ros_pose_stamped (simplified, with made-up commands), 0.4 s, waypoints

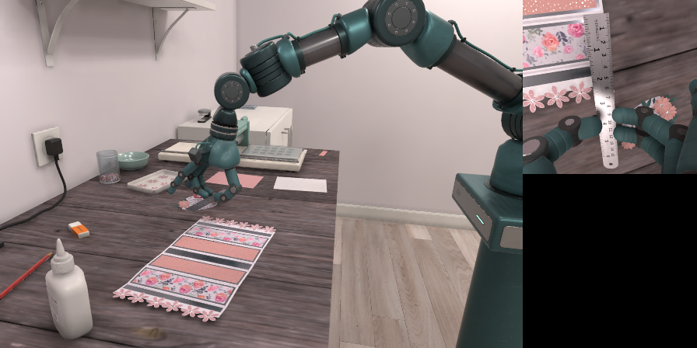R 763 250 44, 18 7 -98, 96 -22 16, 10, tips 0 -17 128, 35 86 141, 12 10 130, -12 11 130, -35 85 142. Camera 491 993 370, 19 -93 -32, -98 -21 2
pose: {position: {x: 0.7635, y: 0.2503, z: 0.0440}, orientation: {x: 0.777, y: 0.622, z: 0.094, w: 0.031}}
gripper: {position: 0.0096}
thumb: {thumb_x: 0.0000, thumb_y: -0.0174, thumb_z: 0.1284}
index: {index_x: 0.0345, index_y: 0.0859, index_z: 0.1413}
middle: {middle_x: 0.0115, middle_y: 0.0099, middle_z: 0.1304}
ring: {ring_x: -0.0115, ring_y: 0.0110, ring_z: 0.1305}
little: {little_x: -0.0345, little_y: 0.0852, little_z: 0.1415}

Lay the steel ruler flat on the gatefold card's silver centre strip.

pose: {position: {x: 0.7365, y: 0.3359, z: 0.0623}, orientation: {x: 0.751, y: 0.630, z: 0.188, w: 0.059}}
gripper: {position: 0.0000}
thumb: {thumb_x: 0.0000, thumb_y: -0.0147, thumb_z: 0.1273}
index: {index_x: 0.0345, index_y: 0.0849, index_z: 0.1413}
middle: {middle_x: 0.0115, middle_y: 0.0080, middle_z: 0.1290}
ring: {ring_x: -0.0115, ring_y: 0.0091, ring_z: 0.1295}
little: {little_x: -0.0345, little_y: 0.0851, little_z: 0.1416}
